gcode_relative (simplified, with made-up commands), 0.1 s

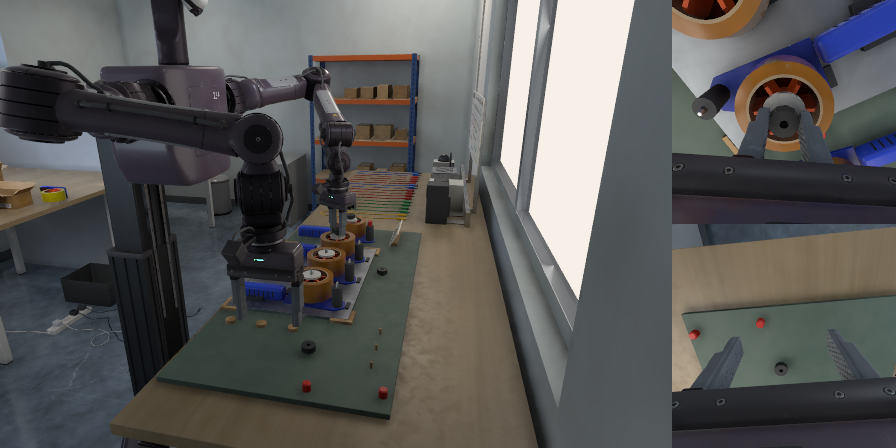R 440 -424 178, 0 0 -100, -100 0 0, 84. L 403 217 98, 0 0 -100, -84 54 0, 28. Base. Camera 698 -1017 551, -22 92 -32, 97 23 -1

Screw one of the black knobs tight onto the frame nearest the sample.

T2 G91 G1 X0.0 Y0.0 Z0.0 A0.1 B0.1 C-2.2 S43.3
